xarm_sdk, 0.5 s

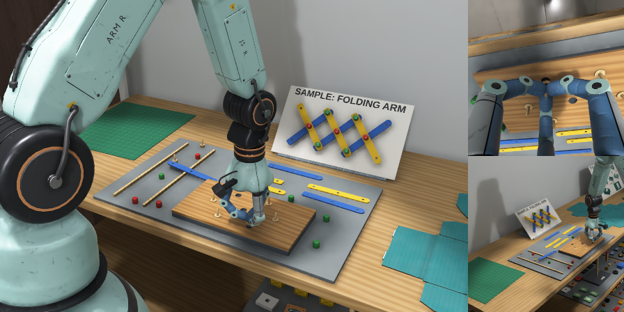R 361 -106 46, 0 0 -100, 64 76 0, 1, tips 0 -8 132, 8 4 132, -8 4 132. Base. Camera -335 -472 618, 76 44 -47, 49 -87 -1
arm.set_servo_cartesian([360.8, -106.4, 45.7, -179.9, -0.3, 139.9])
arm.set_gripper_position(6)
arm.move_thumb(0.0, -7.8, 132.4)
arm.move_index(7.7, 4.5, 131.9)
arm.move_middle(-7.6, 4.3, 132.0)
base.move(0.0, 0.0, 0.0)

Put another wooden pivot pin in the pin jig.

arm.set_servo_cartesian([360.7, -107.5, 35.2, -180.2, 0.2, 139.9])
arm.set_gripper_position(0)
arm.move_thumb(0.0, -5.4, 131.0)
arm.move_index(4.7, 2.7, 129.8)
arm.move_middle(-4.4, 2.3, 129.8)
base.move(-0.1, -0.1, 0.0)
